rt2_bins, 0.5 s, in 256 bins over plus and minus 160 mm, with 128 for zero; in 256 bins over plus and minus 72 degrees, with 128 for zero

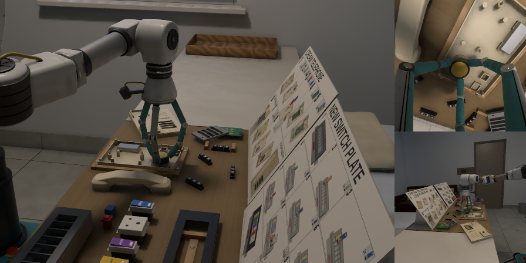R 581 -105 812, 0 0 -100, 0 100 0, 37, tips 0 -26 199, 20 12 200, -22 13 199. Camera 809 -1050 1295, -13 91 -40, 99 15 2

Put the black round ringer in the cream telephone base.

0 127 129 124 129 129 128 224 128 128 128 128 128 128 128 128 128
